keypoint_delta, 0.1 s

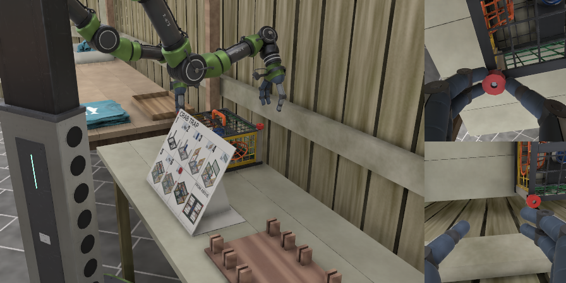R 218 519 1618, -1 100 3, -47 -3 88, 64, tips 0 -41 145, 12 39 146, -12 39 146. L -136 630 1861, 0 100 3, 14 3 -99, 20, tips 0 19 145, 12 -17 146, -12 -18 147. Base. Camera 1582, 0 38 92, 100 0 0

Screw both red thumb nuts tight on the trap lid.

R500500500501500496497499504t500500500i500500500m500500500 L499499501501501495501500504t500502500i500499500m500498500 B500500500
